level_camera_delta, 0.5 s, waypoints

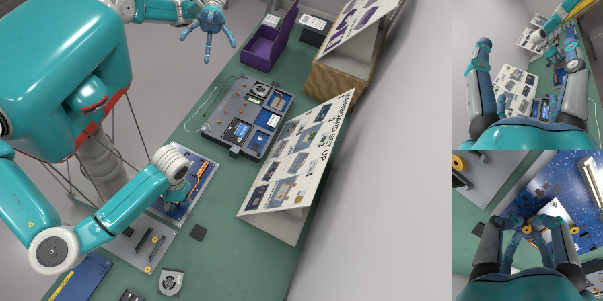R -83 830 357, 0 100 0, 43 0 90, 24, tips 0 -19 123, 18 0 123, 0 18 123, -20 0 123. L -9 551 727, -7 7 -100, -100 -5 7, 126, tips 0 73 123, 73 0 123, 0 -73 123, -73 0 123. Base. Camera 866, 6 84 54, 100 -8 0

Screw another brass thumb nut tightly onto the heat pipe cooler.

R500496500500486500503t500499500i502500501m500501500r500500500 L500500500
